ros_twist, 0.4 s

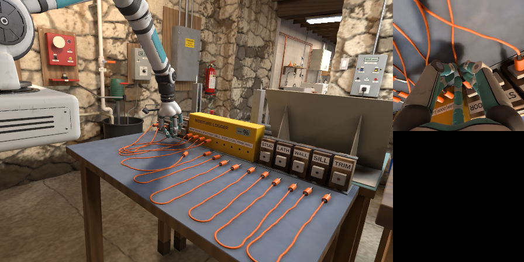R 683 237 802, 16 0 -99, 99 5 16, 19, tips 0 -17 147, 16 -5 147, 10 15 147, -11 14 147, -16 -5 147. Base. Camera 4 -519 1074, 72 65 -24, 68 -74 6

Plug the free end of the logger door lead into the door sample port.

twist: {linear: {x: 0.006, y: -0.001, z: 0.002}, angular: {x: 0.00, y: 0.00, z: 0.00}}
gripper: {position: 0.000}
thumb: {thumb_x: 0.000, thumb_y: 0.018, thumb_z: -0.006}
index: {index_x: -0.023, index_y: 0.007, index_z: -0.010}
middle: {middle_x: -0.012, middle_y: -0.018, middle_z: -0.008}
ring: {ring_x: 0.015, ring_y: -0.020, ring_z: -0.009}
little: {little_x: 0.020, little_y: 0.006, little_z: -0.008}
cmd_vel: {linear: {x: 0.000, y: 0.000}, angular: {z: 0.000}}
